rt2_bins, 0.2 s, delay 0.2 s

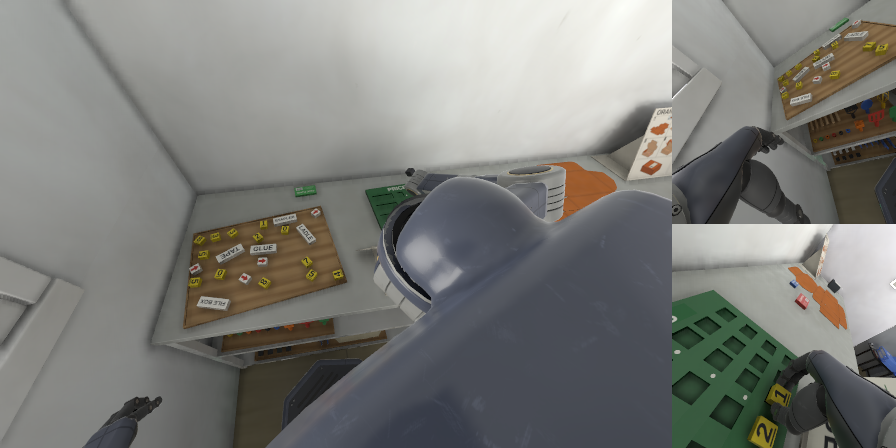R 200 -705 36, 0 0 -100, -55 -83 0, 21, tips 15 30 124, 23 66 125, 6 65 125, -10 43 56, -22 42 51. L 279 210 153, 0 0 -100, -94 33 0, 96, tips 15 12 123, 21 -106 124, 4 -106 125, -13 -107 122, -28 -104 102. Base. Head -47 52. Camera 83 -57 706, 42 -45 -79, -73 -69 0

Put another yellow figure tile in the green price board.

0 128 128 125 128 128 128 240 128 128 128 128 128 128 128 128 128 128 128 128 128 128 128 128 128 128 128 128 128 0 128 128 128 128 128 128 128 128 128 128 128 128 128 128 128 128 128 128 128 128
